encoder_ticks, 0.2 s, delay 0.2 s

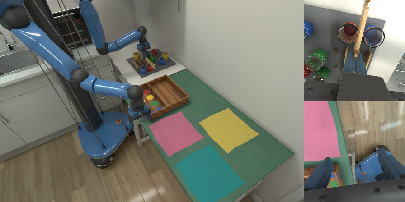R joints -7 35 60 0 -95 -143, 636 -151 162, 0 0 -100, -50 -87 0, 94. L joints 51 -4 111 0 -107 -83, 284 470 137, 0 1 -100, -52 -85 0, 4. Torso joints 774. Base. Camera 1019 -601 920, -39 58 -71, 87 49 -7
1972,2450,2728,2047,965,416,94,2629,2000,3313,2044,834,1108,4,774,0,0,2048

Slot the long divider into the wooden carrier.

1972,2450,2728,2047,965,416,94,2467,1967,3345,2048,834,1272,0,774,0,0,2048
